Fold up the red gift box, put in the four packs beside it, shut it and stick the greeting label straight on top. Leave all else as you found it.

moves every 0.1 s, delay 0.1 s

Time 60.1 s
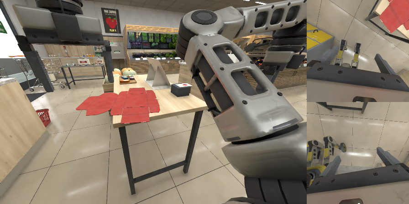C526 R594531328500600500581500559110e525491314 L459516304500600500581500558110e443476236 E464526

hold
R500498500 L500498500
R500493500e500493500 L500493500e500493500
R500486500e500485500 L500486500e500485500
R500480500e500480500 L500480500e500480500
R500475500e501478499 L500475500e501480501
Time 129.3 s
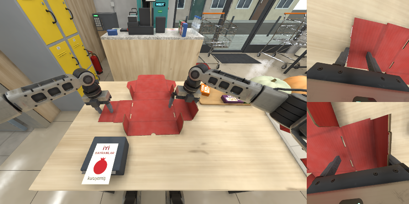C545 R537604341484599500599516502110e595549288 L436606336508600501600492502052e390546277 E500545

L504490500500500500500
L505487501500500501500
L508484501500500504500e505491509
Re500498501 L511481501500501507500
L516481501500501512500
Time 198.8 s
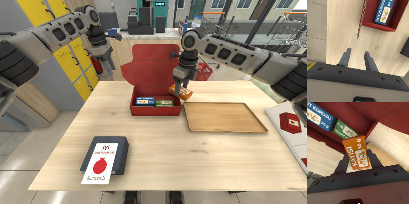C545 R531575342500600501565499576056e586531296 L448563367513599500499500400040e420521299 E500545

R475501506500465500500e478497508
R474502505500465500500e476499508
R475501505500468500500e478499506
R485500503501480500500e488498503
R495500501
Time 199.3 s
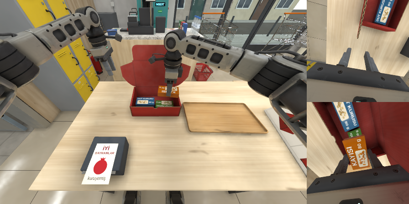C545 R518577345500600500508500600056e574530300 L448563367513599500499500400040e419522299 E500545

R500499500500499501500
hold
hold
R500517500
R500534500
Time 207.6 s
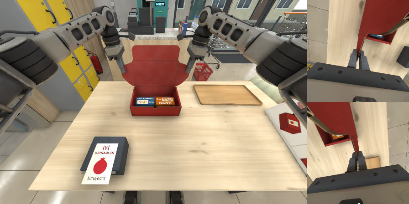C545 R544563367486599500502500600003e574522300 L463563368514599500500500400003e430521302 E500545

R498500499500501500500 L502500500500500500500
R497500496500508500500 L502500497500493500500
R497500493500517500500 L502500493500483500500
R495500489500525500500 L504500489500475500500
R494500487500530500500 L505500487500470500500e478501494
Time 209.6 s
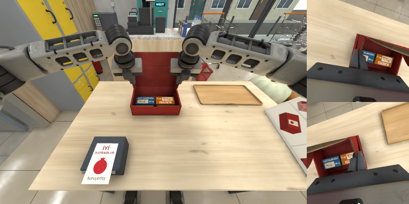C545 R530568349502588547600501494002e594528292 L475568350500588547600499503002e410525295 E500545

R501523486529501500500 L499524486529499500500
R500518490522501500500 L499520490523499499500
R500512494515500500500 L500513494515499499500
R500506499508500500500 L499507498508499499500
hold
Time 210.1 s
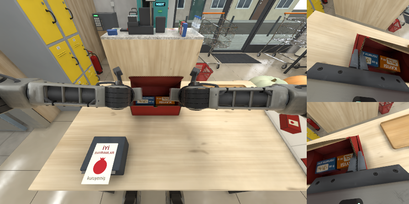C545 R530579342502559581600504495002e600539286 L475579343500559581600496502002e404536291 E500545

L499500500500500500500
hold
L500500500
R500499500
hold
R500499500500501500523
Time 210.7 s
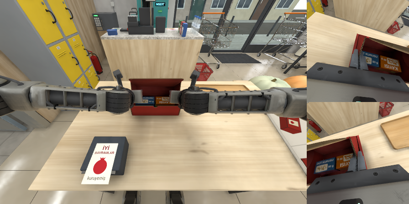C545 R530579342502557582600504496002e600540286 L475579343500557582600497502002e404537291 E500545

hold
hold
hold
R500492492501500500500
R500476475
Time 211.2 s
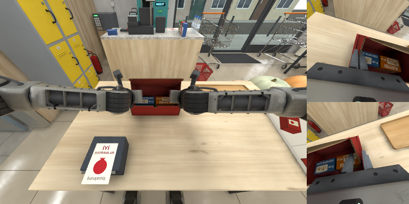C545 R530579342502557582600504495025e600540286 L475579343500558582600497502002e404537291 E500545

R508470470500494497540e517482489
R523481482497482490540e536474469
R534493495494473484540
R537497499493470482520
R533494500493469482500
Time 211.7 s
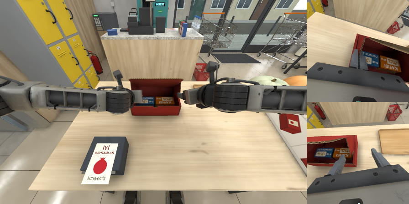C545 R540570333489562578597488523086e613531274 L475579343500557582600496502002e404537291 E500545

R527489503493469482500
R518483508494469482500
R508477512494469482500
R499471515494469482500
R492467518494469482500
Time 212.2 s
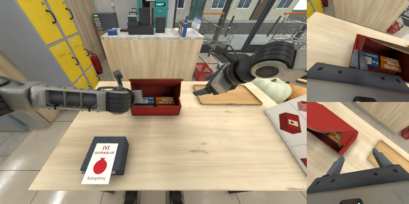C545 R551561337473577558561467572086e623522259 L475579343500557582600497502002e404537291 E500545

R486465519494469482500
R478465518494469482500e466471540
R465470515495474484500
R449482509497483490500
R438494503499491495500
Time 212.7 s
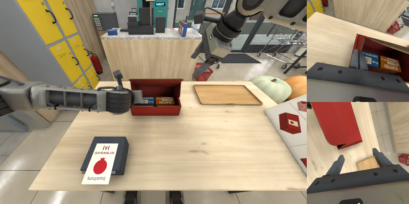C545 R538544346474590535506466594086e608509278 L475580343500557582600497502002e404537291 E500545

R434502499e456488528
R433504497e454488524
R434504496e451491522
R434505496e448494519
R433506496e445496516
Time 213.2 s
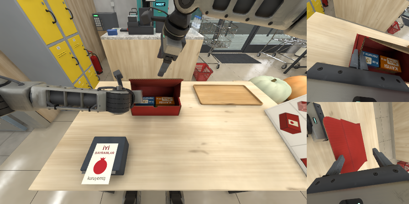C545 R503545345475591533501466594086e583503293 L475580343500557582600497502002e404537291 E500545

R446505496 L500500500501500499523
R472502497
hold
R501500500 L500500500500500500500
L500492492
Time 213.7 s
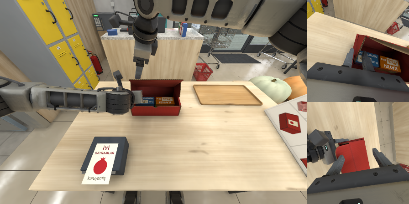C545 R485546344475591533501466594086e565502298 L475580343501557582600496502025e404537291 E500545

L500475477
L498472473502505499475
L492489486507517498500e463492473
L487506498511527497500
L485512502512531496500
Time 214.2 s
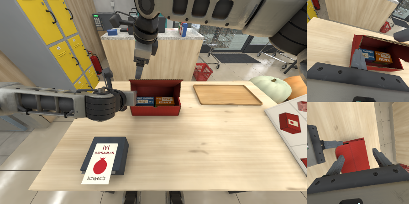C545 R485546344475591533501466594086e565502298 L473572335515551584599494486000e397534286 E500545

L486512500512532496500
L486512499513532496500
L488512498511528497500
L493511497507520498500
L499508498505513499500
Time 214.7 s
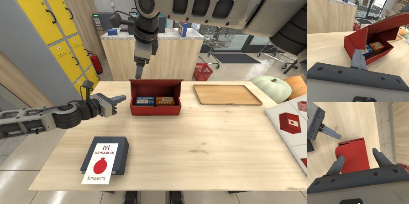C545 R485546344475591533501466594086e565502298 L466578335561532572577497436000e376537259 E500545

L502506499504510499500
L503506499504510499500
L505507499503509499500
L518506499502506499500
L531503500
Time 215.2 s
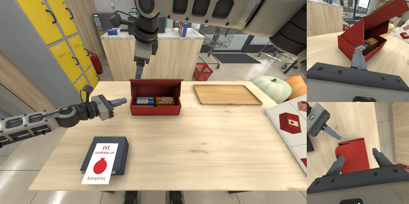C545 R485546344475591533501466594086e565502298 L468582334574526562564500423000e376545254 E500545

L525502500e509496523
L509501500
hold
hold
L499504500
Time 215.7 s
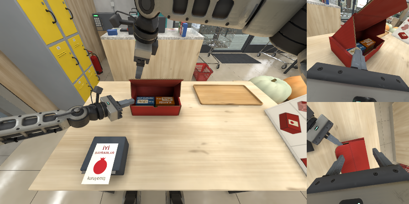C545 R485546344475591533501466594086e565502298 L476583334575525561563500423000e379546261 E500545

R500504498499500499500 L499508500500499500500
R499521489493501495500 L499510501
R498539481486502490500 L499509501
R498542487485503489500 L498508501
R499537497487502490500e474514505
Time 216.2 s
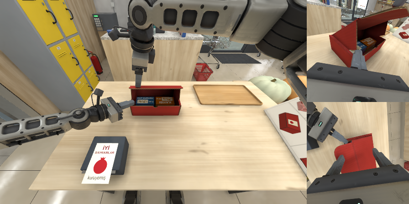C545 R485556339484596521500478598085e561505300 L476585334575524562564501423000e379549260 E500545

R499532506488501491500e473515503
R499530511489501492500e469517503
R499529516492501494500
R500526517496501496500
R500517512499501498500
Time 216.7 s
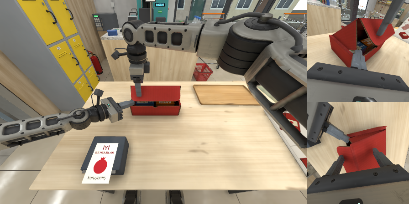C545 R485571342499600500500500600087e546514302 L476585334575524562564501423000e380550260 E500545

hold
R499504504
hold
R500503503501500500500
R500502503
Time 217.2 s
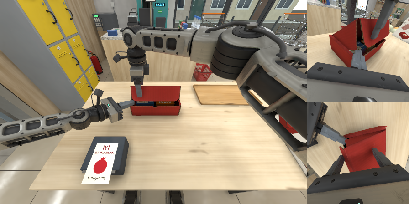C545 R485574343500600499500501600086e543517301 L476585334575524562564501423000e380550260 E500545

L499506501
R501501499 L498501500498499501500
R502500496501499500500 L496495499
R502500497 L492494499
L488496499500499500500
L491503500
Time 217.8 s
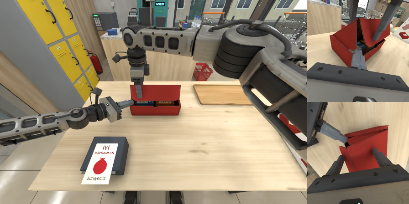C545 R485573342500600499500501600087e545516301 L475584334574526562564500423000e379547259 E500545

L497510500
L500512501
L501514500
L501515498
hold
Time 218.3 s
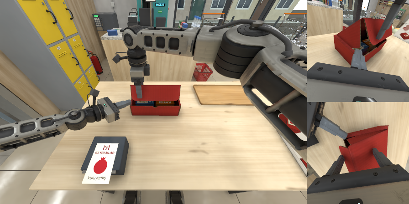C545 R485573342500600500500500600087e545516302 L472585335574523564565501424000e379551256 E500545

hold
R500507507
R500511511
R500515511
R499515508
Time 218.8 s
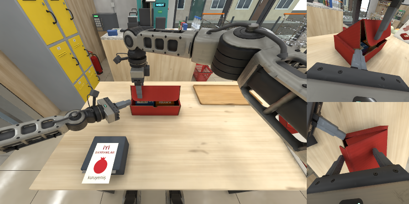C545 R485575344500600500500500600087e543517302 L472585335573522564566501425000e379552256 E500545

R499511506
R500508504
hold
hold
R500504503
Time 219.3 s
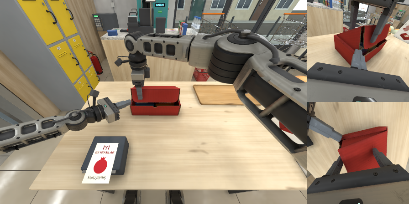C545 R485578345500600501500499600087e542519302 L472585335573522564566501425000e379552256 E500545

R499504504500501500500
hold
hold
hold
R499506501
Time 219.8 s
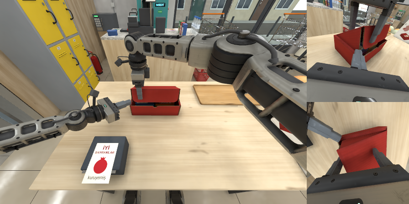C545 R485578346500600501500499600087e542520302 L472585335573522564566501425000e379552256 E500545

R499508499499501500500
R500511495
R500513491
R500513485
R500513482e510500501
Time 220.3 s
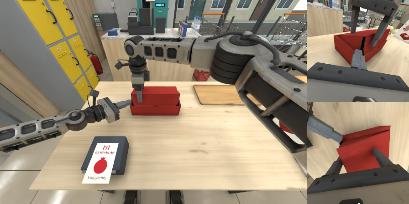C545 R485581343500600502501498600087e544520302 L472585335573522564566501424000e379552256 E500545

R499512485
R499512493
R499514498
R499514499
R499509499
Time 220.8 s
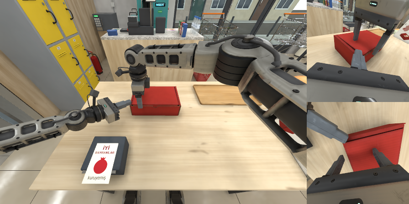C545 R485587339500600501501499600086e547521303 L472585335573522564565501424000e379552255 E500545

hold
hold
R499488499 L500502500496502502500
R499472499 L498489500498502504500
R500462500 L490480496506500511500
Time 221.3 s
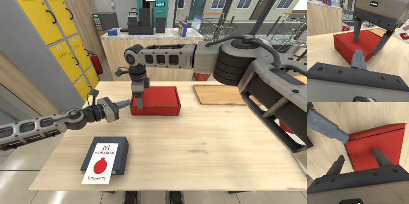C545 R485584338500600500501499600086e547521302 L472584334574525562564500423000e378550256 E500545

R500464499e500480497 L480478490514497518500
R500478500 L474481487517495521500
R499493500 L474482487518495522500
L476481487518495522500
L478482487517495520500
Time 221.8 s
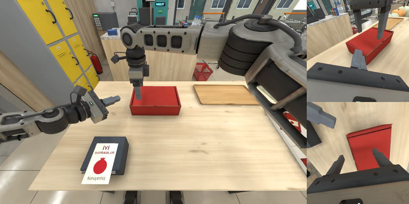C545 R485572338500600500501500600086e547514301 L461573329560529575562541434000e373532251 E500545

R500500500 L486489492511497513500
L495496498
hold
hold
B498500500
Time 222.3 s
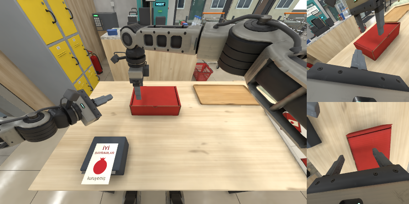C545 R485572338500600500501500600086e547514301 L456569326553527580557559443000e371530243 E500545

B490500500
B476500500
B460500500
B450500499
B449500499
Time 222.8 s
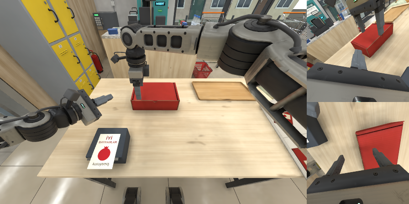C545 R485572338500600500501500600086e547514304 L456569326553527580557559442000e371530246 E500545

B456500500
B469500500
B485500500
R501502502500500500500
hold
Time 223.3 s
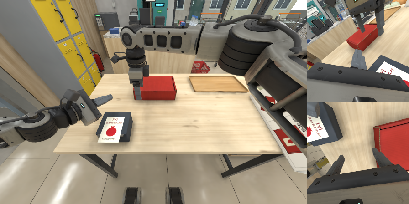C545 R485572338500600500501500600086e547514302 L456569326553527580557559443000e371530244 E500545

hold
L500500499
hold
hold
hold
R516500520506499503460 L482509485506498508530
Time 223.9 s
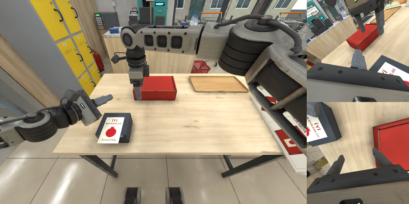C545 R485572338500600500501500600086e547514301 L456569326553527580557559442000e371530243 E500545

R533500540512498506460 L464519470513496515500
R541500548514498507460 L457522462515496518500
R538500547513498507460e534502499 L459520461515496518500
R538500548513499506474 L463517457515496518500e505486457
R539499548514499506500 L471514451516496519500e504480473
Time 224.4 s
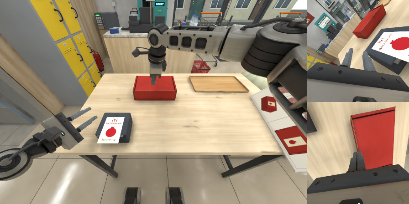C545 R502573359489597520499480598000e562515302 L437578309540521589541583462030e370528222 E500545

R540499548515498507500 L488513448518496522500e500488504
R539499549515498507500 L507514449519496523500e495511534
R539499549514498507500 L525513455518496521500e496540554
R537500546513498506500 L538512463516496518500e504566552
R525500530509499504500 L549510479510497512500e515576541
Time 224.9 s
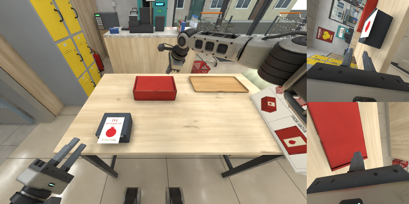C545 R523572384477587544500455589000e574520300 L438585284529504596508599493030e369530227 E500545

R510499511 L558509490
L541505498
hold
L502500500
L500500500
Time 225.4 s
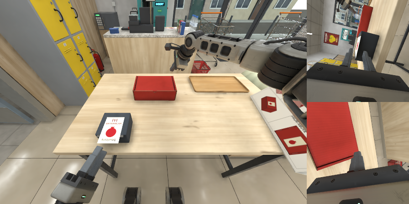C545 R528572390475584548500450587000e576523300 L456588280526500596500600500030e377558241 E500545

hold
hold
hold
L500501501
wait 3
L502500507
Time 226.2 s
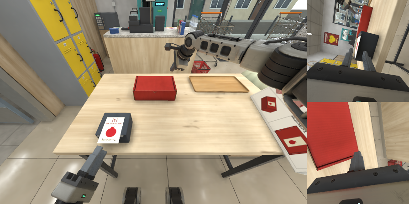C545 R528572390475584548501450587000e576523300 L456588280527500596500600500030e377558241 E500545

L504500514
L505499518
L505499517
L504500514500500501500
L503500510500500501470
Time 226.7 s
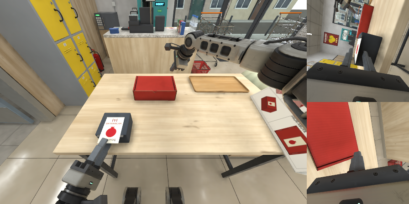C545 R528572390475584548501450587000e576523300 L458588288527500596500600500030e378559244 E500545

L501500505500500500500
hold
L500501500
hold
hold
L500491500
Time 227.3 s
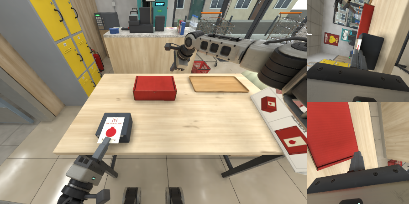C545 R527572390475584548501450587000e576523300 L459588290527500596500600500000e378559245 E500545

L500483502
L502487509
L507495519
L520491539498500500500e513509528
L532482556497500500500e521511544
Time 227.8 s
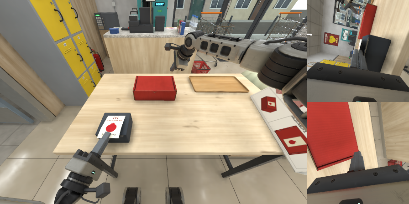C545 R528572390475584548501450587000e576523300 L460583294527500596500600500000e378558246 E500545

L536473557496500500500
L533469549495500500500
L529468542496500500500
L528472544498501500500
L529485549498501499500e527493536
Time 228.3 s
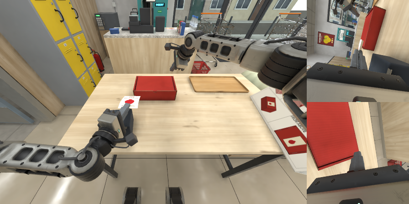C545 R528571390475584549500450587000e576523300 L476570319526509596499600491000e390561269 E500545

L530495550497500499500e530494534
L532502553496500500500e533496531
L533505554496500500500e534497528
L532506554496500500500e535496525
L531507553496500500500e536495523
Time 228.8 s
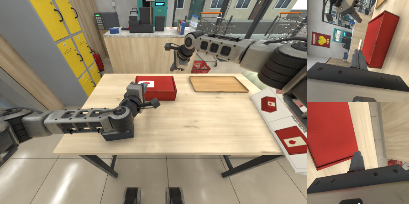C545 R528572390475584548501450587000e576523300 L493566346527514595500599485000e407558286 E500545

L529513550496500500500
L525518543496500500500
L515514525
L504507508
hold
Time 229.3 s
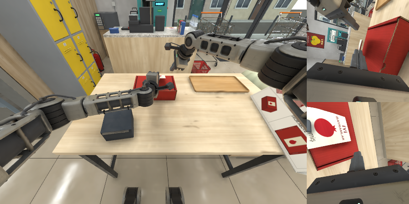C545 R527572389475584548501450587000e576523300 L507571369527520594500598479000e424557294 E500545

L499502500
R497501500 L500503500
R483503500 L500508500
R468505500 L500514500
R460508499 L500516499
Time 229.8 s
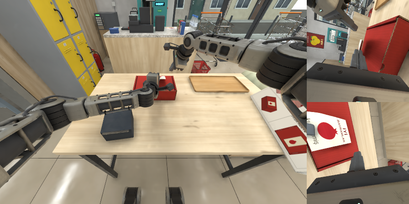C545 R525572390475584548501450587000e574523300 L507573369527520594500598479000e424558294 E500545

R461512499 L500516499
R467520500 L500516499
R475526500 L501515500
R486522500 L501510500
R495513500
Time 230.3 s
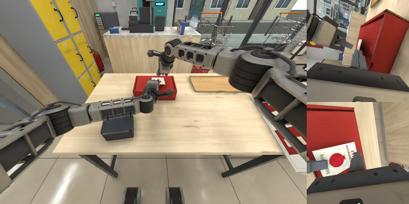C545 R507581389475584548500450587000e560528303 L507582369527520594500598479000e426562292 E500545

R500507500 L500500499
R501507500
R501507500
R500507500 L500500500500500500514
R501507500
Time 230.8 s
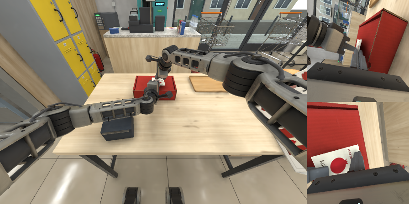C545 R505585389475584549501450587000e558531303 L507583369527520594500598479000e426563292 E500545

hold
hold
L499501499
L491501494
L483500488e481497495
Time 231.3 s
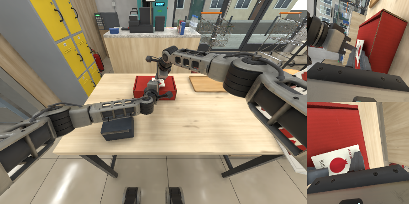C545 R505586390475583549501449586000e558531303 L507583369527520594500598479014e425563292 E500545

L479500485
L481500486
L488503492
L496506498
L500508501
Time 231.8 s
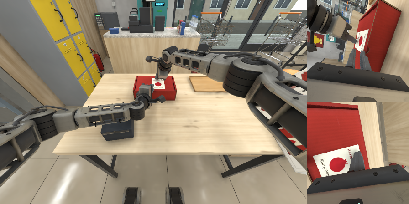C545 R505586390475583549501449586000e559531303 L499583362527520594500598479014e416563289 E500545

R500506499 L500509501
R500506494e506497500
R500507487499500500500e515494499
R500508481
R500508479
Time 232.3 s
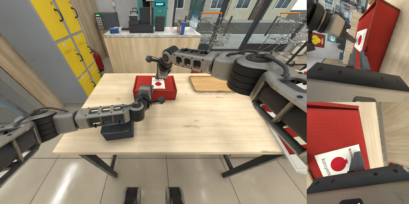C545 R505585388475582551501448585000e561529303 L499583362527519595500598481012e416563288 E500545

R500508479
R499507480
R499507480
R499507480
R500507480
